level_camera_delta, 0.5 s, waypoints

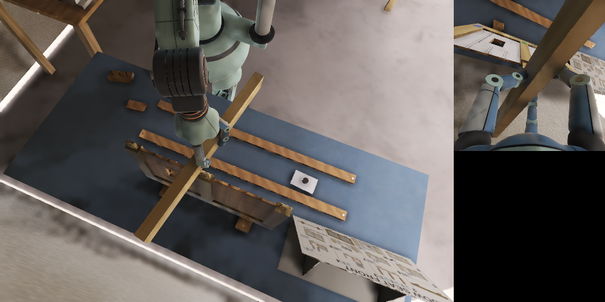R -35 610 265, 10 99 -7, 84 -12 -53, 42, tips 0 -11 145, 28 26 147, -28 26 147. Base. Camera 1026, 3 92 38, 100 -3 0

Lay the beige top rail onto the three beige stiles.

R505499492501571500484t500516491i500491500m500491499 B500500500
